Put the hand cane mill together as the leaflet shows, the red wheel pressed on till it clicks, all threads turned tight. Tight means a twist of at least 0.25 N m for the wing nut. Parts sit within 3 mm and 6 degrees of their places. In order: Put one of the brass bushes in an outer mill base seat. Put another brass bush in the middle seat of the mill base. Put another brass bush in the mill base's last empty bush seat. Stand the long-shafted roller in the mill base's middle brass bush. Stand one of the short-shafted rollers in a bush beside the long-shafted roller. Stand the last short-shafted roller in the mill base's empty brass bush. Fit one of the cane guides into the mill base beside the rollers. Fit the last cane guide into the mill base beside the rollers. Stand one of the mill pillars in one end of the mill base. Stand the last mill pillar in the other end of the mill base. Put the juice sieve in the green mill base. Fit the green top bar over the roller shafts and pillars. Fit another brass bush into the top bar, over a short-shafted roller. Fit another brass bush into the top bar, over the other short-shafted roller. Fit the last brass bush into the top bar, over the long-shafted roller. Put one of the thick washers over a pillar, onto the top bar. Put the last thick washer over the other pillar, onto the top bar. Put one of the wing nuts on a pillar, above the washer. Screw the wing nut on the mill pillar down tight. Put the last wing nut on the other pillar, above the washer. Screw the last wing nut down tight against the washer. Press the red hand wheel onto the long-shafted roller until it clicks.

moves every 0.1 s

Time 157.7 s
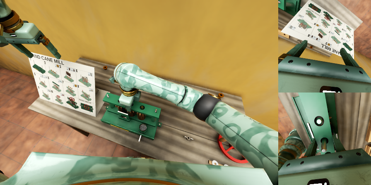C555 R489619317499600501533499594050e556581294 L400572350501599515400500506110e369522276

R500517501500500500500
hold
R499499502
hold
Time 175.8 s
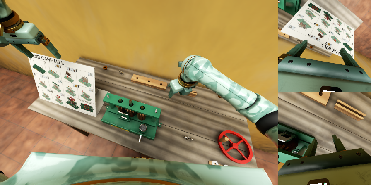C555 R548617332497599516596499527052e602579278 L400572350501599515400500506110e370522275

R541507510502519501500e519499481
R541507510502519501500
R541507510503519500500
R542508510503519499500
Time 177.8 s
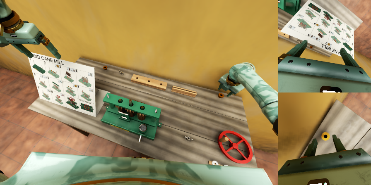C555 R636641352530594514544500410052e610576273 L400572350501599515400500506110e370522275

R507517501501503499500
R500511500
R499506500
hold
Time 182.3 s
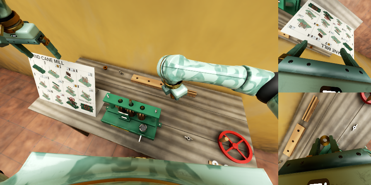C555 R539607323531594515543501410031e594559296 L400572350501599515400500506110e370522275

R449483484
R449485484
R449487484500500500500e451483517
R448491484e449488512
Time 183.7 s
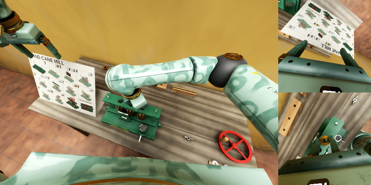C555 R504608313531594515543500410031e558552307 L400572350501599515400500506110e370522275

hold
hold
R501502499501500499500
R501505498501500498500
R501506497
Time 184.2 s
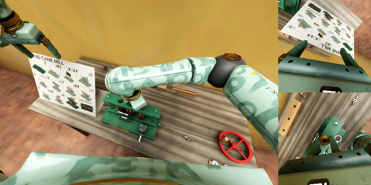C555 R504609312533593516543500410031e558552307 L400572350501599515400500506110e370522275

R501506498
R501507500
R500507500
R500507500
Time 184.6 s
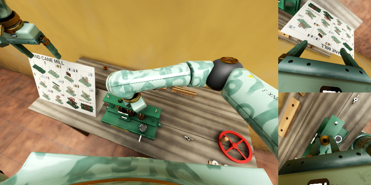C555 R504612312533593515543500410031e557555306 L400572350501599515400500506110e370522275

R501507500501500500500
R501507500
R501505500
R501503500
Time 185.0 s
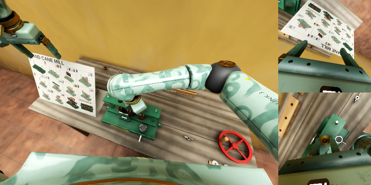C555 R504615312533593516543501410031e558557306 L400572350501599515400500506110e370522275

R501502500
hold
hold
hold
R501501500500500500515
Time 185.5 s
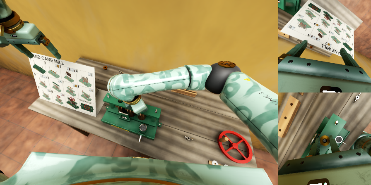C555 R504615312532593516543501410032e558558306 L400572350501599515400500506110e370522276

hold
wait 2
R500499500
R500496500
R500493499
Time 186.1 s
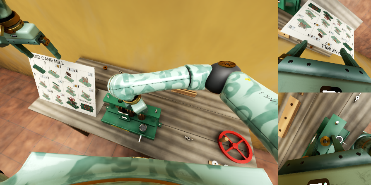C555 R504615312533593516543500410046e558557306 L400572350501599515400500506110e370522275

R500492499
R500495499499500503473e506504499
R499499499496500509500
R500502499493500514500
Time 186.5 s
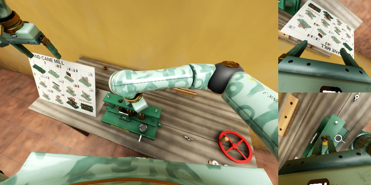C555 R504613312527595513543501410019e561559305 L400572350501599515400500506110e370522275

R500502499492500516500
R499501499492500516500
R498501499493500515500
R498502499495500511500
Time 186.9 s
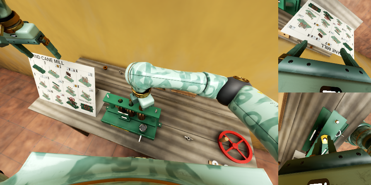C555 R503613312503600502543501410019e572569300 L400572350501599515400500506110e370522275

R500505499
R500507499
R500508500
R500509500
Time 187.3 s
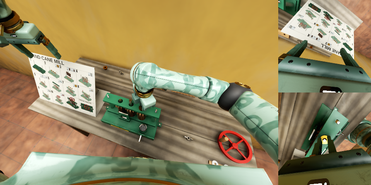C555 R503615312499600500543501410019e573572298 L400572350501599515400500506110e370522276

R500511500e498511494
R500513500
R500514500
hold
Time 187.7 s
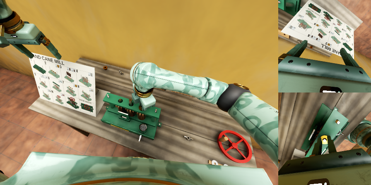C555 R503615313499600500543501410019e573573298 L400572350501599515400500506110e370522276

hold
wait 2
R500508500
R501501500
R503492500500501500500
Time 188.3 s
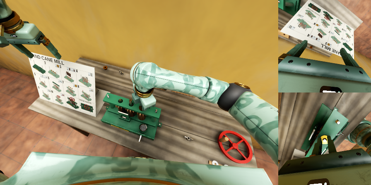C555 R504614312499600500543500410019e573572298 L400572350501599515400500506110e370522275

R507484499501502500500
R523482494501506501500
R540487490500511502500e542492491
R550495489499514502500e551498481
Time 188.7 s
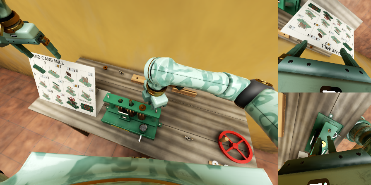C555 R515608309497600501532502405019e584567297 L400572350501599515400500506110e370522275

R552502488499515502500e553501473
R552506488500515502500e552503467
R552509487500515502500
R552511487499515502500
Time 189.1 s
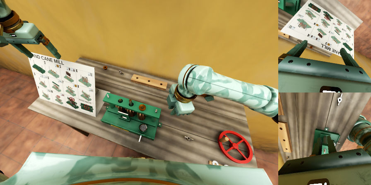C555 R538611304493600502510503400019e606568283 L400572350501599515400500506110e370522275

R551511488499515502500
R551510488499514502500
R551510488499514502500
R551511488500515502500
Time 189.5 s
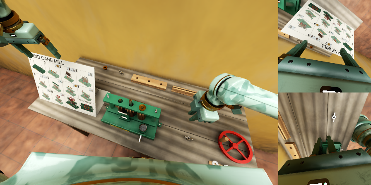C555 R559615299490599503488502401019e624564262 L400572350501599515400500506110e370522275

R551513488500515502500
R550515488499514502500
R548518488499513502500
R545524489500513502500
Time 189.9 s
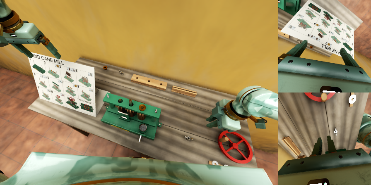C555 R581623294488599505467501405019e634552241 L400572350501599515400500506110e370522275

R540531490500512501500
R527536493500508501500
R514538496500504501500
R505531498
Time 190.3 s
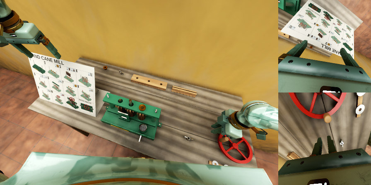C555 R591638292486599506458500409019e635549236 L400572350501599515400500506110e370522275

R501519499
R500508500
hold
hold
hold
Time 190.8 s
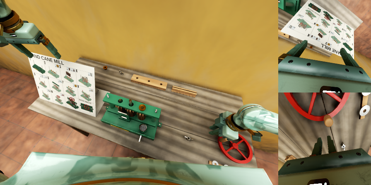C555 R591642292486599506458500409019e634552236 L400572350501599515400500506110e370522275

B500502497
B500509488
B501519475
B501529463
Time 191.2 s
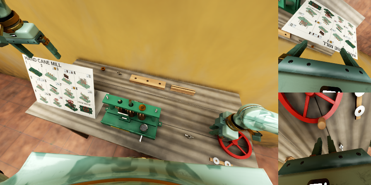C555 R591642292486599506458500409019e635552239 L400572350501599515400500506110e370522274

B502537452
B503544443
R499500500 B504548437
B504552432
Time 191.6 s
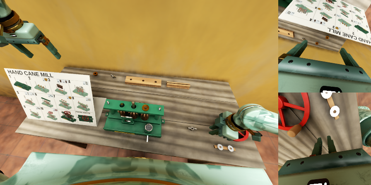C555 R591642292486599506458500409019e637552240 L400572350501599515400500506110e371522272

B504553430
B504552432
B503549436
B503545441
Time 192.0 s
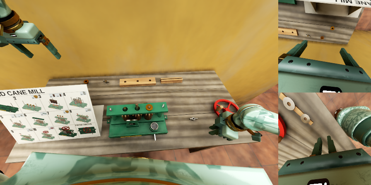C555 R591642292487599506458500409019e637552240 L400572350501599515400500506110e371522272

B503538449
B502530460
B500521473
B500512485
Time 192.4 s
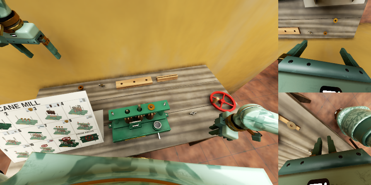C555 R591642292487599506458500409019e635552237 L400572350501599515400500506110e370522275

hold
hold
hold
hold
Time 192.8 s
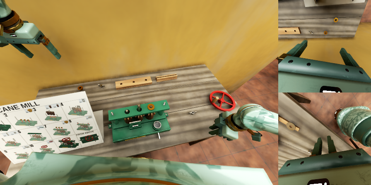C555 R591642292486599506458500409019e634552236 L400572350501599515400500506110e369522275

hold
hold
hold
L497509498499500500460
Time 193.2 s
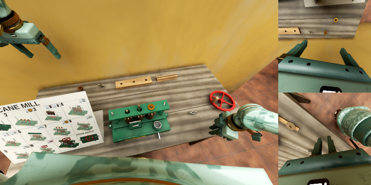C555 R591642292487599506458500409019e634552237 L400572350501599515400500506108e370522275

L494521495499500500460
L489536492498500500460
L486546490497500500500
L485551489496500500500
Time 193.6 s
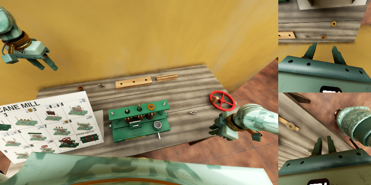C555 R591642292487599506458500409019e634552237 L395589346501599511400500506053e368527273

L485551489497500500500
L485551490497500500500
L485552489497500501500
L485552489497500501500e502511505
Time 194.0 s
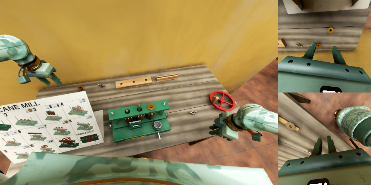C555 R591642292487599506458500409019e634552237 L389612342500600506400500506053e367534273

L485551489497500500500
L485550489497500500500
L486550490497500500500
L489544492
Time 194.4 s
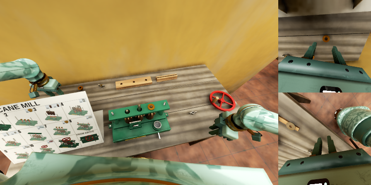C555 R591642292487599506458500409019e635552237 L382634338500600501400500506053e369540276

L494536495499500500500
L497524497
L499514499
L500507500
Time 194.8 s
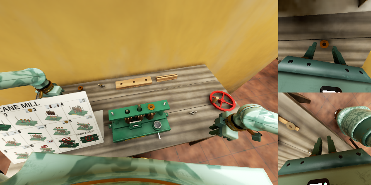C555 R591642292487599506458500409019e634552237 L381644337500600500400500506053e372545279

L500504500
hold
hold
hold
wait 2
